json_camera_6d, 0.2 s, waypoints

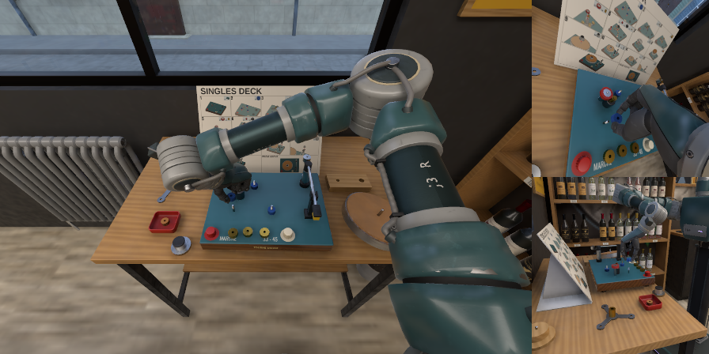R -91 46 545, 1 70 71, 51 -62 60, 7, tips 15 32 124, 15 63 126, 7 45 63, -10 42 56, -22 42 51. Base. Camera 1346, 0 -70 -71
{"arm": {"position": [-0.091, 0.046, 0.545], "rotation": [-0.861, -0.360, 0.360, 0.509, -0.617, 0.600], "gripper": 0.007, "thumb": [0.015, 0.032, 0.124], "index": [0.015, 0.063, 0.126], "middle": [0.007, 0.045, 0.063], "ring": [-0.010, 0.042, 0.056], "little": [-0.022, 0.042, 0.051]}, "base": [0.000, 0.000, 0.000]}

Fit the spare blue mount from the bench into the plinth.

{"arm": {"position": [-0.092, 0.054, 0.553], "rotation": [-0.860, -0.362, 0.359, 0.510, -0.617, 0.600], "gripper": 0.000, "thumb": [0.016, 0.040, 0.122], "index": [0.017, 0.054, 0.123], "middle": [0.007, 0.045, 0.063], "ring": [-0.011, 0.042, 0.056], "little": [-0.021, 0.042, 0.051]}, "base": [0.000, 0.000, 0.000]}
